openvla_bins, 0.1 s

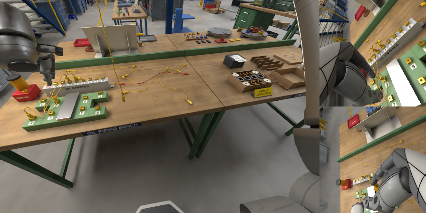R -204 -422 327, -85 51 14, 2 -24 97, 16, tips 15 28 134, 16 73 136, 7 47 80, -11 43 71. L -436 -112 504, -29 74 61, 33 68 -66, 16, tips 15 -28 134, 16 -73 135, 7 -47 80, -11 -43 71. Base. Head -9 46. Camera 538, 0 -70 -72

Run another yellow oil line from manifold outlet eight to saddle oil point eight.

127 128 129 128 128 128 38 128 128 128 128 129 127 128 128 128 128 128 128 127 128 129 128 128 128 39 128 128 128 128 128 128 128 128 128 128 128 128 128 128 128 128 128
